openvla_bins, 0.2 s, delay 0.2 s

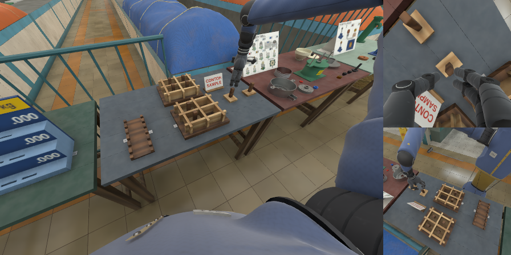R 286 -305 853, 0 64 77, -32 73 -60, 28, tips 0 -26 177, 15 24 178, -15 24 178. Base. Camera 597, 0 -64 -77

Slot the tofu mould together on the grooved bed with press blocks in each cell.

128 135 137 128 128 128 47 128 128 128 128 128 128 128 128 128 128 128 128
